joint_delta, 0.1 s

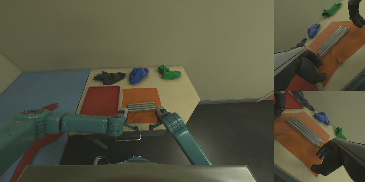R joints -3 12 -29 118 -12 -75 32, 375 -131 834, 0 0 -100, 100 0 0, 30, tips 15 24 124, 21 69 125, 4 69 125. L joints 51 29 -96 114 6 -85 95, 368 72 835, 0 0 -100, -100 0 0, 26, tips 15 -27 124, 21 -67 125, 4 -69 125. Torso joints 378. Base. Head 0 52. Camera 121 0 1428, 62 0 -78, 0 -100 0

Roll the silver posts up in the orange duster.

R498501500490499512503499t500500500i500500500m500500500 L503497489490498509510504t500503500i500498500m500500500 B500500500 E500500
